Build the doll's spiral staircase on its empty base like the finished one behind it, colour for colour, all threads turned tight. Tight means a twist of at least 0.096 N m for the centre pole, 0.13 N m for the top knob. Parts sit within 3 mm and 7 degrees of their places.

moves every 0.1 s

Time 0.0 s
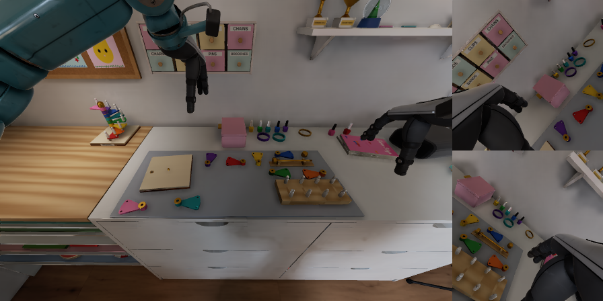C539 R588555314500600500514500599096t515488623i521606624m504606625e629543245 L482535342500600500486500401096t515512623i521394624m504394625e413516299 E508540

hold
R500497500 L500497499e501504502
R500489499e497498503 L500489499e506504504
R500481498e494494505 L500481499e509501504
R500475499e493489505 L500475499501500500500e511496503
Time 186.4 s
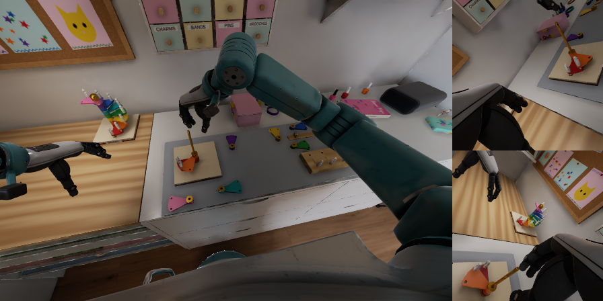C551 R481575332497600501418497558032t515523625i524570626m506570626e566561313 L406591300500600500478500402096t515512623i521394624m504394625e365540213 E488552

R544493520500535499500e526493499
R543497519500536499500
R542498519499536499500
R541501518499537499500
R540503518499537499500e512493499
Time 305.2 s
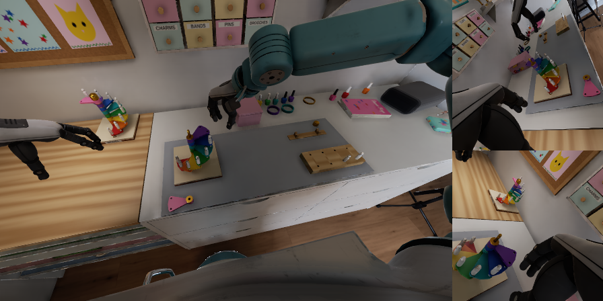C551 R497574334500600501432499574035t515522624i524571625m506571625e586513308 L407575300500600500432500426096t515512623i521394624m504394625e365540218 E488552

R559501499499519500500e544503478
R559501500499520500500e542503475
R559503499500521499500e540508474
R559504499500522499500e538511472
R559505500500523499500e537513470
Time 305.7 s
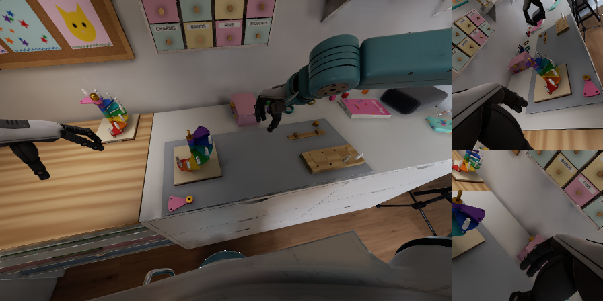C551 R532575334500600500468500595035t515522624i524571625m506571625e609517294 L407575300500600500432500426096t515512623i521394624m504394625e365540218 E488552

R559505499499523499500e533516469
R558507499499523499500e531518468
R558508500500523499500
R558509500500522499500
R558511499500522499500
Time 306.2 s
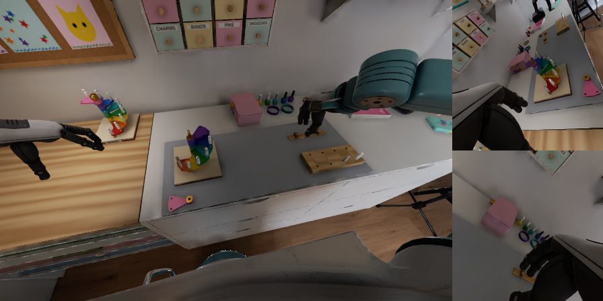C551 R563580334500600500510500600035t515522624i524571625m506571625e625528276 L407575300500600500432500426096t515512623i521394624m504394625e365540218 E488552

R558513499500521499500
R557515499500521500500
R556517499500520500500
R555519499500518499500
R553522499500517499500e505518472
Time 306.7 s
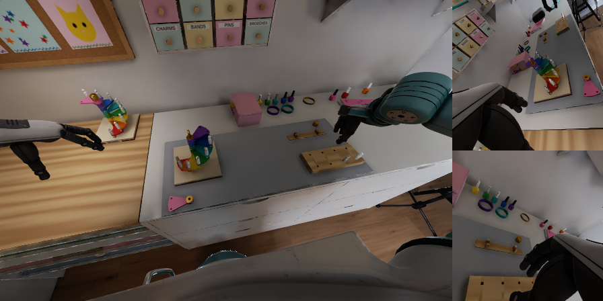C551 R593589333500600500544500590035t515522624i524571625m506571625e632539258 L407575300500600500432500426096t515512623i521394624m504394625e365540218 E488552

R550525499500515499500
R543527500500512500500
R536528499500510500500
R527526499500507499500
R519524499500504499500
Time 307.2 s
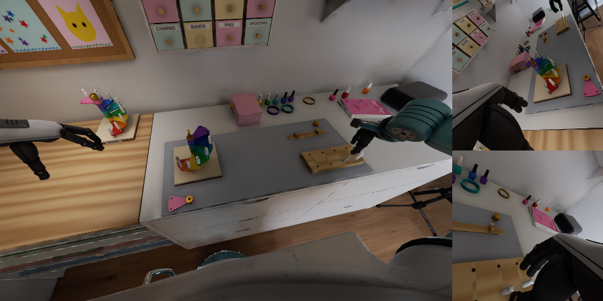C551 R613603333500600499561500580035t515522624i524571625m506571625e633544249 L407575300500600500432500426096t515512623i521394624m504394625e365540218 E488552

R511521500
R505517500e500494504
R501511500
R500505500
hold
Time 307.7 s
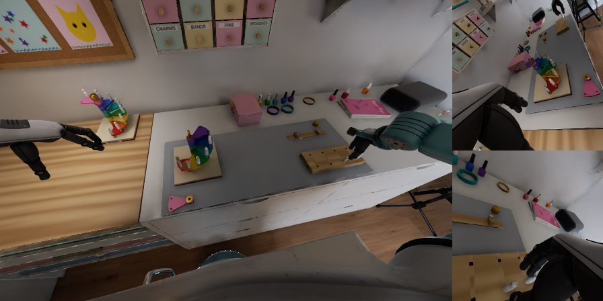C551 R615609333500600500561500579035t515522624i524571625m506571625e633543250 L407575300500600500432500426096t515512623i521394624m504394625e365540218 E488552

hold
R500503501t500503500i500497500m500497500
R501505501t500505500i500495500m500495500
R502506501t500505500m500495500
R502506500t500505500i500495500m500495500
R501507500t500504500i500495500m500495500
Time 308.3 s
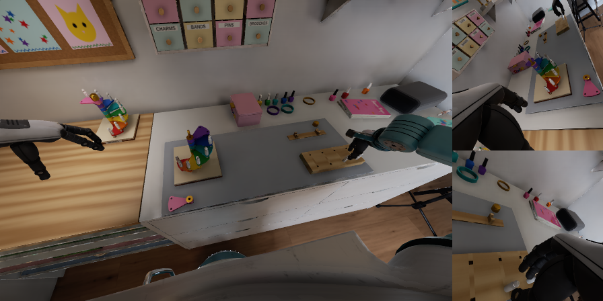C551 R616612333500600500561500579024t515527624i524566625m506566625e633543251 L407575300500600500432500426096t515512623i521394624m504394625e365540218 E488552

R500509500t500504500i500495500m500495500
R500512500t500504500i500495500m500495500e500495507
R500515500t500504500i500495500m500495500
R500514500t500504500i500495500m500495500
R500510500t500504500i500495500m500495500
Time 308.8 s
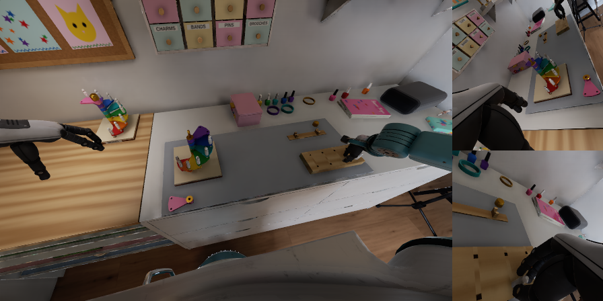C551 R616618333500600500561500579010t515533624i524559626m506558626e633541254 L407575300500600500432500426096t515512623i521394624m504394625e365540218 E488552

Rt500504500i500494500m500495500
Rt500504500i500494500m500495500
Rt500501499i499499499m500499499
R500501500t500505498i499498498m500499498
hold
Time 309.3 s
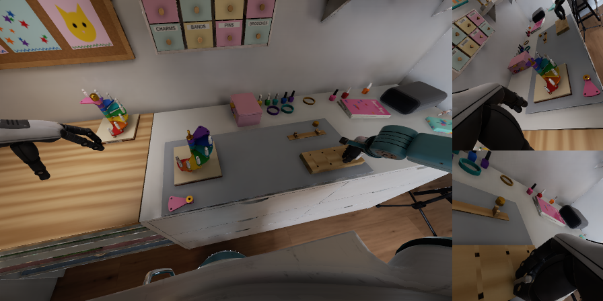C551 R616619333500600500561500579005t515535624i524555625m506555625e633541254 L407575300500600500432500426096t515512623i521394624m504394625e365540218 E488552

hold
Ri499498500
hold
hold
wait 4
R500496500
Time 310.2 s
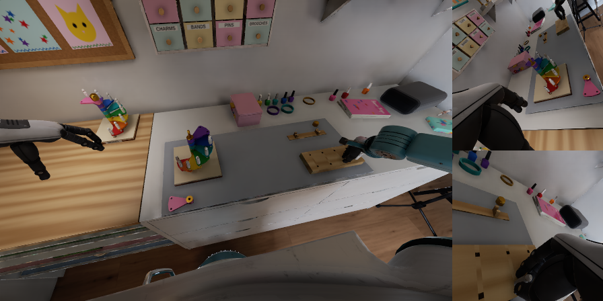C551 R616619333500600500561500579005t515536624i524555626m506555625e633541255 L407575300500600500432500426096t515512623i521394624m504394625e365540218 E488552

R500490500
R498482500
R495474500500499500500
R485466501500496500500
R474462503500492500500
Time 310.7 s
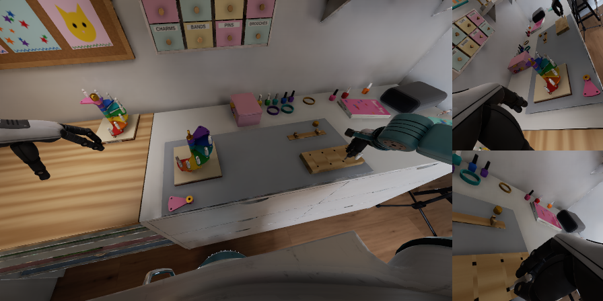C551 R613608333500600500559500581005t515536624i524556626m506555625e633541251 L407575300500600500432500426096t515512623i521394624m504394625e365540218 E488552

R463463504500488500500
R455465504500485500500
R450469504499482500500
R447474505499480500500
R445478505500478500500
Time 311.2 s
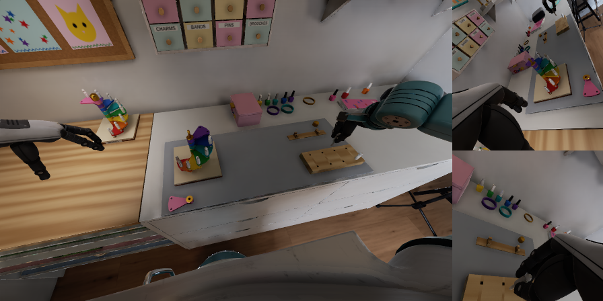C551 R589591335501600500533500594005t515536624i524555626m506555625e632538260 L407575300500600500432500426096t515512623i521394624m504394625e365540218 E488552

R444480505500477501500
R443483504500476501500
R442485504500475501500
R442487505500474500500
R442488505500474500500t501503499m500499500
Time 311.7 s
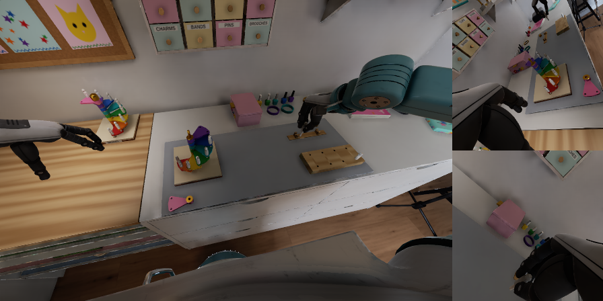C551 R558582338501600500489500599005t515536624i524555626m506555625e625533277 L407575300500600500432500426096t515512623i521394624m504394625e365540218 E488552

R441490505500475501500e477486536
R441491505500475501500e473485536
R441492505500475501500e469487535
R441494505500476500500e466490534
R441495505500477500500e464492532
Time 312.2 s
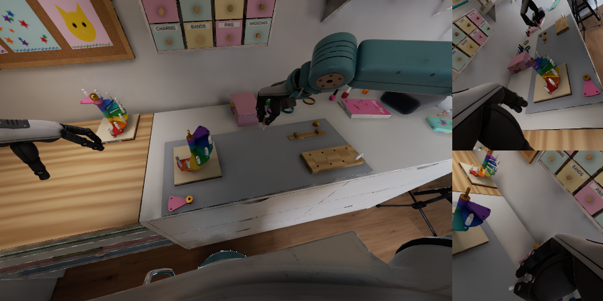C551 R526577340501600500445501584005t515536624i524556626m506555625e609526296 L407575300500600500432500426096t515512623i521394624m504394625e365540218 E488552

R442497505500478501500e460495530
R444498505500481501500e458496527
R446499504500484501500e459497523
R452501503500487501500
R459503503500489500500
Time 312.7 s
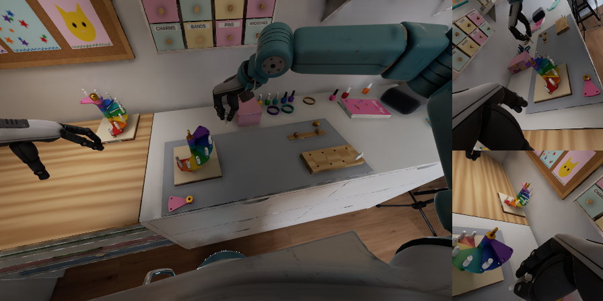C551 R497576342501600500421501561005t515536624i524556626m506555625e587523310 L407575300500600500432500426096t515512623i521394624m504394625e365540218 E488552

R466504503501493500500
R472506503501495501500
R480508502
R488511501
R494511501500500500500
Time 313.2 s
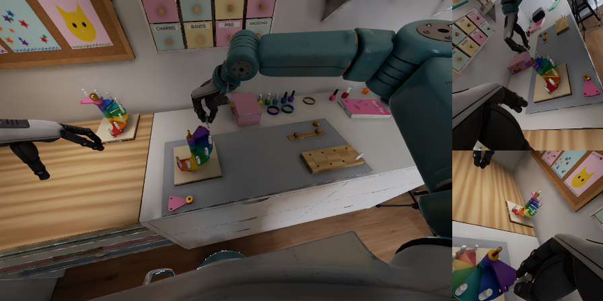C551 R484580343501600500416500554005t515536624i524556626m506555625e575526314 L407575300500600500432500426096t515512623i521394624m504394625e365540218 E488552

R498508500
R500504500
hold
hold
R500501501500500501500
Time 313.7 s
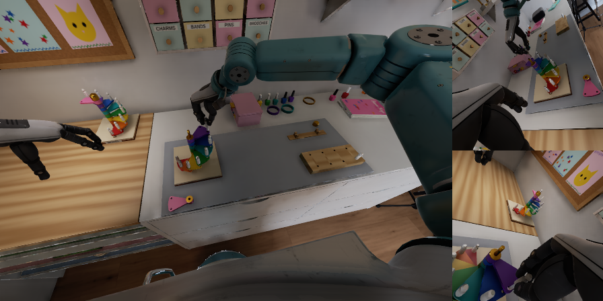C551 R483582343500600500416500554005t515536624i524556626m506555625e574527315 L407575300500600500432500426096t515512623i521394624m504394625e365540218 E488552

R500502501500500502500
R500503502500500503500
R500504502500500503500
R500505502500500502500
R500505501
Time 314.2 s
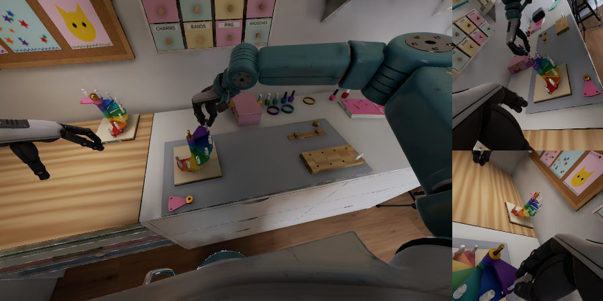C551 R483584344496600500416497554005t515536624i524556626m506555625e576530314 L407575300500600500432500426096t515512623i521394624m504394625e365540218 E488552

R500506500500500501500
R500508499e500500500
R501509499
R501508499
R500508499
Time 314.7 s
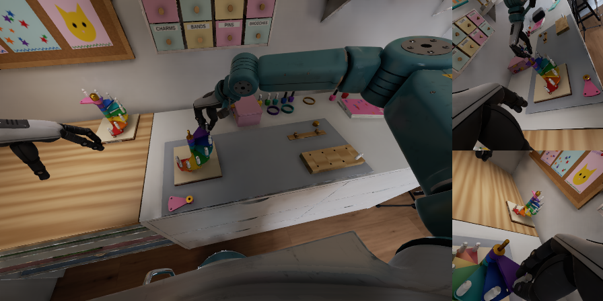C551 R483588344495600500416496554005t515536624i524556626m506555625e576531315 L407575300500600500432500426096t515512623i521394624m504394625e365540218 E488552

R500508500
R500506500
R500504500
R500502500
hold
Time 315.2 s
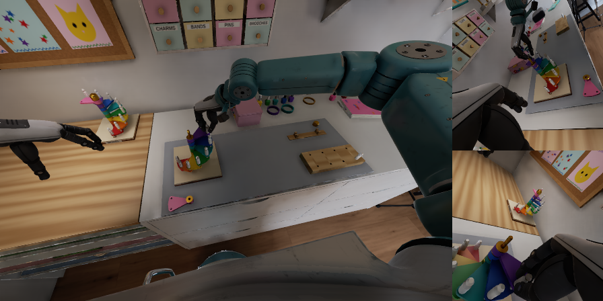C551 R483591344496600500416496554005t515536624i524556626m506555625e576532315 L407575300500600500432500426096t515512623i521394624m504394625e365540218 E488552

hold
Rt500502500
R500499500t500501500i500499500
Rt500499500i500501500m500501500
R500499500i500502500m500502500
